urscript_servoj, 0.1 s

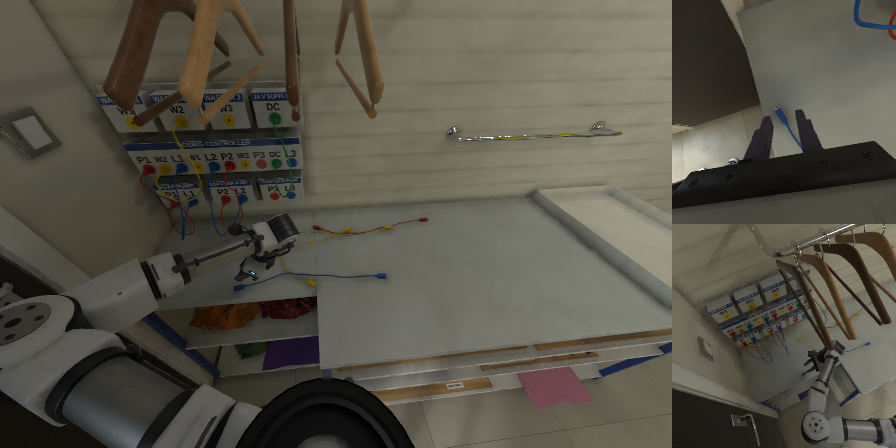R joints -71 97 100 123 -60 -104 -134, 666 216 81, 13 63 -76, 99 -13 5, 32. Torso joints 570. Base. Camera 253 -9 608, 74 -8 -67, -11 -99 0
servoj([-1.2373, 1.6961, 1.7491, 2.1414, -1.0462, -1.8116, -2.3406])
rq_move(181)
set_torso([0.570])
set_base([0.000, 0.000, 0.0000])

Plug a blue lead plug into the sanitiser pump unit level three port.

servoj([-1.2145, 1.7217, 1.8094, 2.1058, -1.0950, -1.7846, -2.3724])
set_torso([0.571])
